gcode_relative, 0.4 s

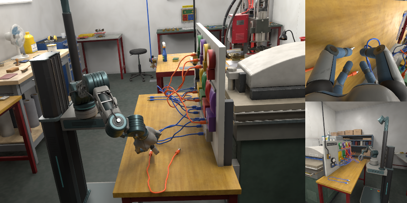R 399 -316 861, 13 68 -72, 79 37 49, 36, tips 0 -27 157, 27 0 157, 0 27 157, -27 0 157. Base. Camera 523 -1462 1522, -8 93 -36, 100 6 -7

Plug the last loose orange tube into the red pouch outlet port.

G91 G1 X0.9 Y6.9 Z4.3 A2.5 B-0.1 C-0.7 S35.9
